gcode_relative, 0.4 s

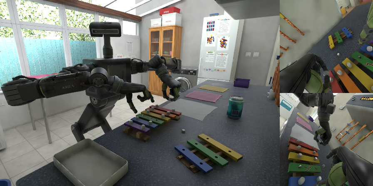R 445 -179 121, 29 33 -90, 45 78 43, 49, tips 15 3 124, 16 91 126, 6 44 75, -10 40 66, -21 39 60. L 489 -10 102, 7 -2 -100, -98 18 -8, 3, tips 17 -33 106, 19 -59 109, 7 -45 63, -10 -43 55, -22 -42 51. Base. Camera 813 -671 352, -60 75 -28, 79 62 0

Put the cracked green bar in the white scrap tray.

T1 G91 G1 X-0.8 Y16.0 Z-13.7 A-11.4 B-4.7 C8.7 S23.6
T1 M100 (thumb) 0.1 16.5 0.6
T1 M100 (index) 0.1 -16.1 0.5
T2 G91 G1 X0.0 Y0.0 Z0.0 A0.0 B0.0 C0.0 S0.0
